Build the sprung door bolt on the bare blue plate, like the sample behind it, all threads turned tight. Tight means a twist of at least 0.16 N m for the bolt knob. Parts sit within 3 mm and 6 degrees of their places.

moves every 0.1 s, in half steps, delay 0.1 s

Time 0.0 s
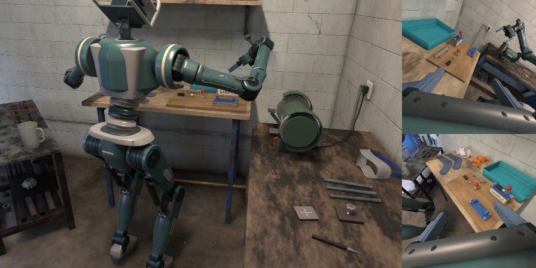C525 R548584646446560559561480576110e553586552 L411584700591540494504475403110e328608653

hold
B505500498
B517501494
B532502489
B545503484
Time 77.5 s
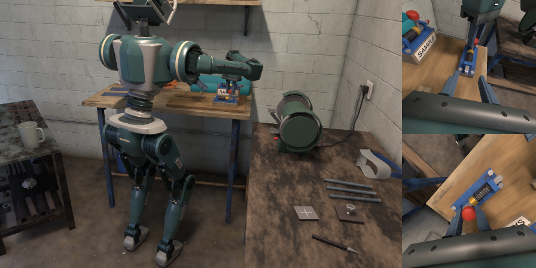C525 R547631680499600500432499573028e564579606 L512626683580559487484500401045e396590714

R502500501500610503500
R500500500500610503500
R500500500500610503500
R500500500499610502500
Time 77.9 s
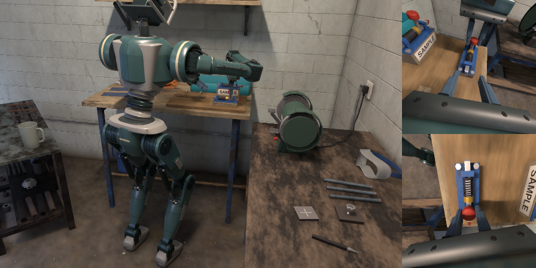C525 R547631680499600501508499600028e564581606 L512626683580559487484500401045e396590714

R500500500499610502500
R500500500500610503500
R500500500502610501500
R500500500499610502500
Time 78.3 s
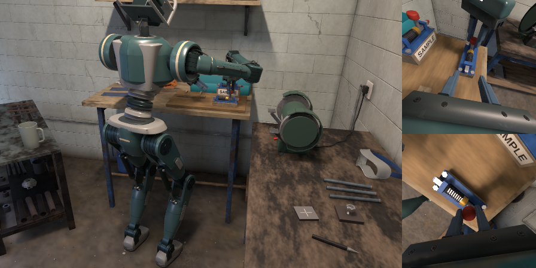C525 R547631680500600501579500561028e564582606 L512626683580559487484500401045e396590714

R500500500499608502500
R500500500500610503500
R500500500500608503500
R500500500500610503500
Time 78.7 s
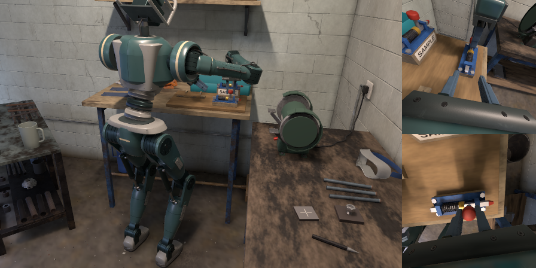C525 R547631680501600501599500483028e563584606 L512626683580559487484500401045e396590714

R500500500500610503500
R500500500500608503500
R502500501500608503500
R502500501500608503500
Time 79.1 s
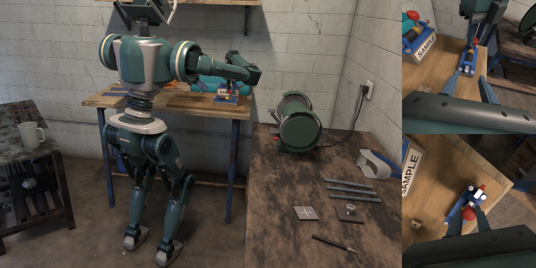C525 R547631680501600500554500416028e563586606 L512626683580559487484500401045e396590714

R500500500500610503500
R500500500502610501500e500502497
R500500500502610501500
R500500500500610503500
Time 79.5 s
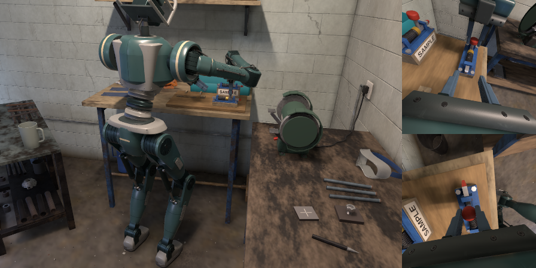C525 R547631679501600500474500403028e562587607 L512626683580559487484500401045e396590714

R500500500500610503500
R500500500499602502500
R500500500500562500500
R500500500500522500500
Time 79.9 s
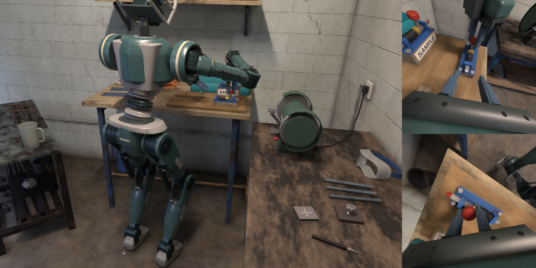C525 R547631679500600500415500448028e561589607 L512626683580559487484500401045e396590714

hold
hold
R500500500500454500511
R500500500500408500500
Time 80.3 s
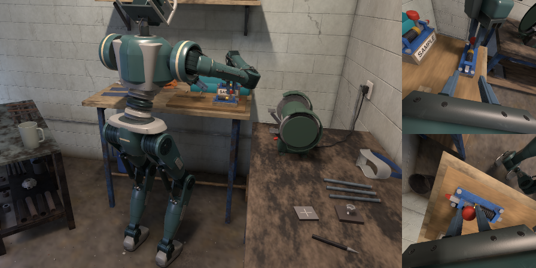C525 R547631679500600500415500448028e561589607 L512626683580559487484500401045e396590714

R500500500501392498500
R500500500501390498500
R500500500501392498500
R502500501501392498500
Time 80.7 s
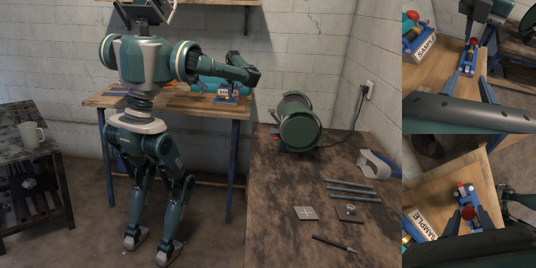C525 R547631679500600500479500402039e562588606 L512626683580559487484500401045e396590714

R500500500501392498500
R500500500501392498500
R499500502501390498500
R499500502500390497500
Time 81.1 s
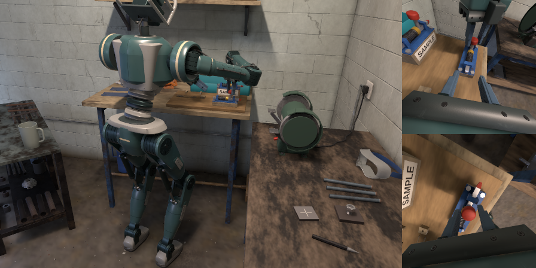C525 R547631680500600501565501424039e563585606 L512626683580559487484500401045e396590714

R500500500500390497500
R500498500500390500500
R500500500500392500500
R500500500501392498500
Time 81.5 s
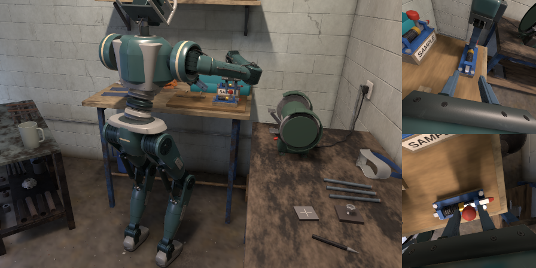C525 R547631680500600501599500487039e563584606 L512626683580559487484500401045e396590714

R500500500501392498500
R500500500501390498500
R500500500501392498500
R500500500501392498500
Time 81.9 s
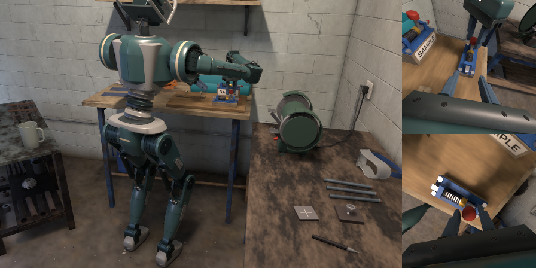C525 R547631680500600501576499565039e563583606 L512626683580559487484500401045e396590714

R500500500501392498500
R500500500500392497500
R500500500500392497500
R500500500500392500500
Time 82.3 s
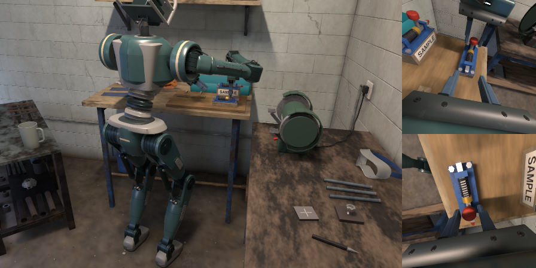C525 R547631680500600501505499600039e564582606 L512626683580559487484500401045e396590714

R500500500500392500500
R500500500501406498461
R500500500500482500500
R500500500499564502500
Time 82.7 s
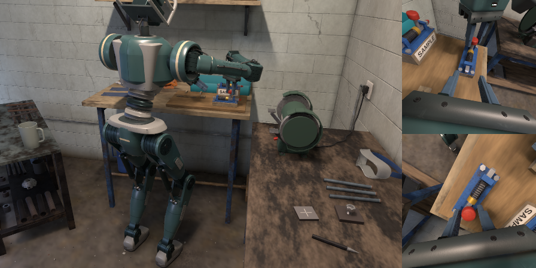C525 R547631680499600501445499583030e564581606 L512626683580559487484500401045e396590714

R500500500499604502500e501496498
R500500500499610502500
R500500500499610502500
R500500500499610502500
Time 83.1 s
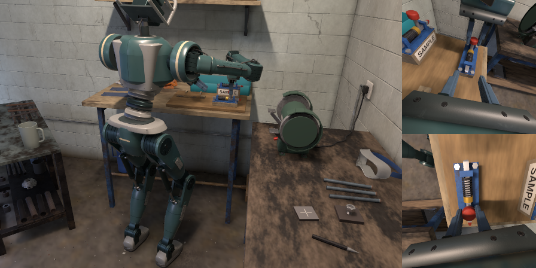C525 R547631680499600501511499599028e564580606 L512626683580559487484500401045e396590714

R500500500500610503500
R498500499500610503500
R498500499499610502500
R500500500499610502500
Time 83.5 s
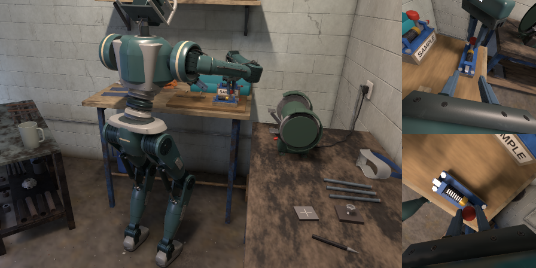C525 R547631680500600501587499550028e563582606 L512626683580559487484500401045e396590714

R500500500500608503500
R500500500500610503500
R500500500500610503500
R499500502502610504500
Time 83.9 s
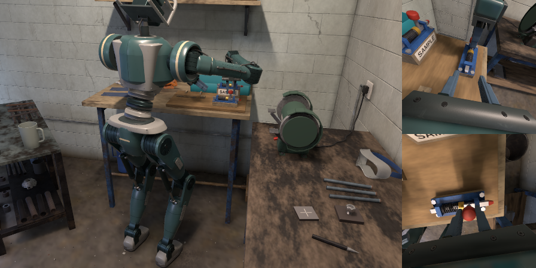C525 R547631680501600501598499480028e563584606 L512626683580559487484500401045e396590714

R499500502502610504500
R499500502500610506500
R499500502502610504500
R499500502502608504500
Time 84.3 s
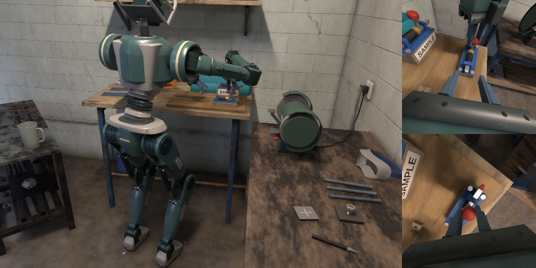C525 R547631679501600500551499414028e563585607 L512626683580559487484500401045e396590714

R500500500502610504500
R500500500502610501500
R500500500500610500500
R502500501500610503500
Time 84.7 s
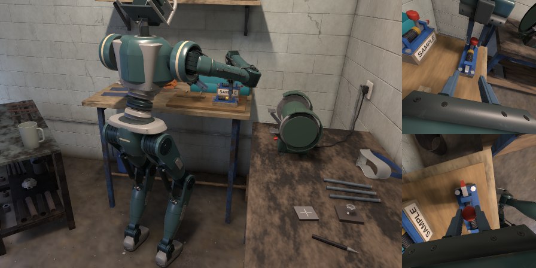C525 R547631679500600500470500405028e562588606 L512626683580559487484500401045e396590714

R502500501500608503500
R502500501500602500500
R499500502500564500500
R500500500500522500500
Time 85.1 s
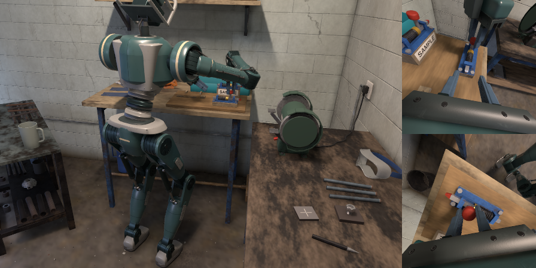C525 R547631679499600500413499451028e561590607 L512626683580559487484500401045e396590714

hold
hold
R500500500501454498511
R499500502501408498500e506484500
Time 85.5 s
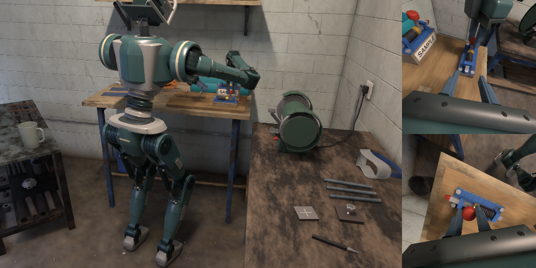C525 R547631679499600500418500443033e561590607 L512626683580559487484500401045e396590714

R499500502501392498500
R500500500500390497500
R501500498500390497500
R500500500501392498500
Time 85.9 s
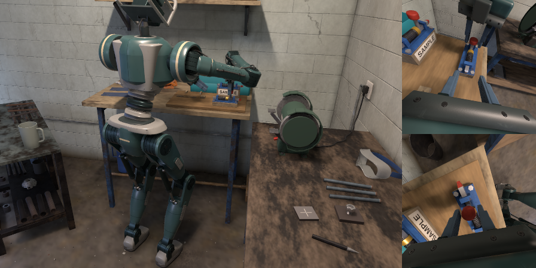C525 R547631680500600500486500401039e562587607 L512626683580559487484500401045e396591714

R500500500501392498500
R500500500501390498500
R500500500500390500500
R500500500500390500500
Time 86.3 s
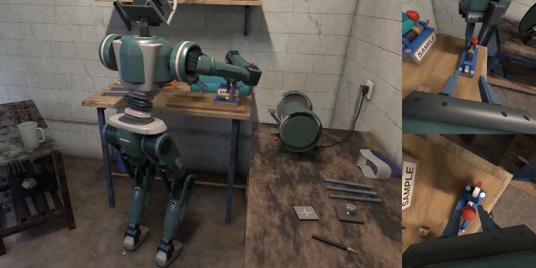C525 R547632680500600501555501417039e563586606 L512626683580559487484500401045e396591714

R500500500501390498500
R500500500501390498500
R500500500501390498500
R500500500501390498500
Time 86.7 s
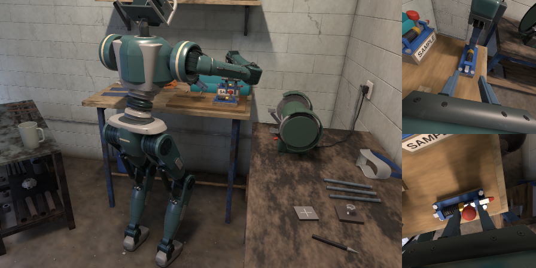C525 R547631680500600501599500485039e563584606 L512626683580559487484500401045e396591714

R500500500501392498500
R500500500501390498500
R500500500501390498500
R500500500500390497500
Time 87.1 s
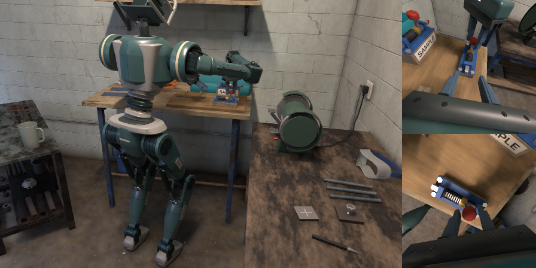C525 R547631680499600501578500563039e563583606 L512626683580559487484500401045e396591714

R500500500500390497500
R499500502500392500500
R500500500500390500500
R500500500501392498500
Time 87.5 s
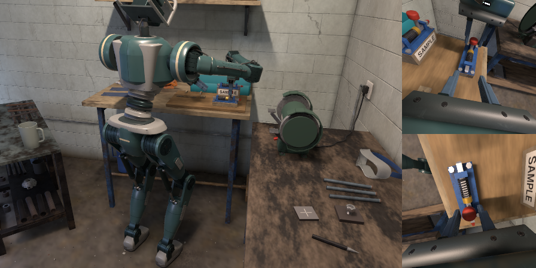C525 R547631680499600501506499600039e564582606 L512626683580559487484500401045e396591714

R500500500501392498500
R500500500501404498461e502488501
R500500500500484500500
R500500500499566502500
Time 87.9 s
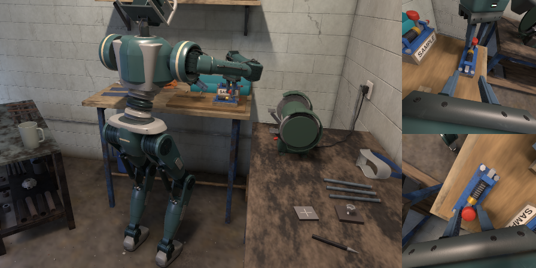C525 R547631680499600501441499581031e564580606 L512626683580559487484500401045e396590714

R500500500499602502500
R500500500499610502500
R500500500499610502500
R500500500499610502500
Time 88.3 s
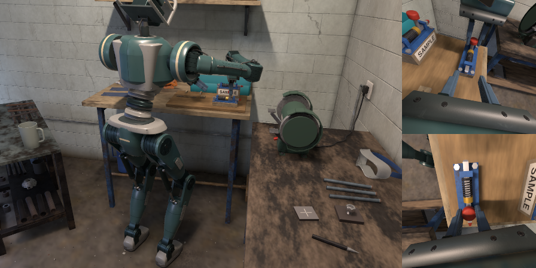C525 R547631680499600501512499599028e564581606 L512626683580559487484500401045e396590714

R500500500500610503500
R500500500502610501500
R500500500499610502500
R500500500499610502500
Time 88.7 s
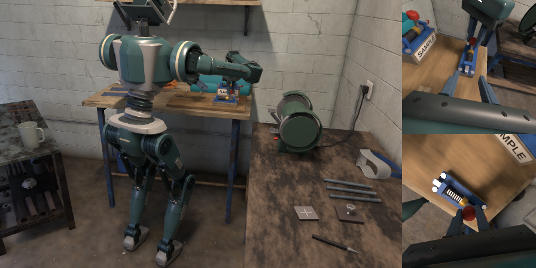C525 R547631680500600502581499558027e563582606 L512626683580559487484500401045e396590714

R500500500499610502500
R498500499500610503500
R498500499500610503500
R498500499499608504500
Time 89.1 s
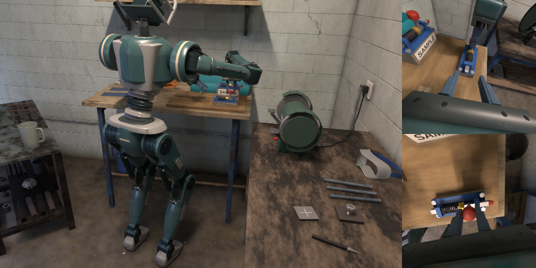C525 R547631680501600501598499479027e563584606 L512626683580559487484500401045e396590714

R500500500499610504500
R499500502502610504500e500502500
R499500502502610504500
R499500502500610503500
